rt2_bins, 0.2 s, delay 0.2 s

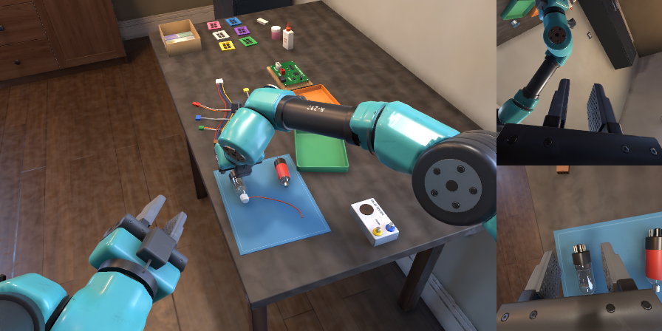R 880 85 69, 57 -6 -82, -13 -99 -1, 54. L 598 286 286, 81 -57 -12, 48 53 70, 26. Camera 222 302 708, 68 -26 -69, -39 -92 -4

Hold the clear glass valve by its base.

0 128 128 128 128 128 128 109 128 128 128 128 128 128 184
